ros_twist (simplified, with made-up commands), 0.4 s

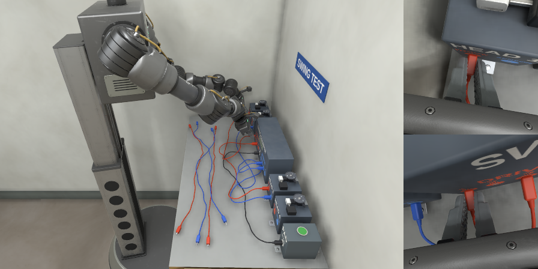R 589 90 831, 53 8 -84, -20 -95 -22, 11. L 642 335 831, 52 6 -85, -21 -96 -19, 11. Base. Camera 146 -963 1590, 14 82 -56, 98 -18 -3

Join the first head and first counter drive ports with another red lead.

right_twist: {linear: {x: -0.027, y: 0.006, z: 0.002}, angular: {x: 0.00, y: 0.03, z: 0.01}}
right_gripper: {position: 0.000}
left_twist: {linear: {x: -0.025, y: 0.007, z: 0.000}, angular: {x: 0.01, y: 0.03, z: 0.00}}
left_gripper: {position: 0.000}
cmd_vel: {linear: {x: 0.001, y: 0.000}, angular: {z: -0.003}}
